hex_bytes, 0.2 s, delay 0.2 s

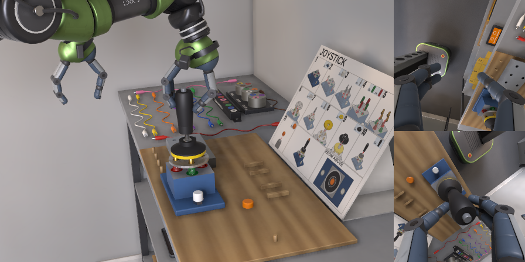R -45 374 1090, -27 96 8, -93 -28 23, 32, tips 0 -25 145, 12 24 146, -12 24 146. L -313 400 1271, -6 100 -3, 91 7 40, 68, tips 0 43 145, 12 -42 146, -12 -42 147. Base. Camera 601, -2 37 93, 100 6 0

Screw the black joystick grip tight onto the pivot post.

8007E77F9800800800DC4800800800800800800800800800800800800800800800754800800800800800800800800800800800800
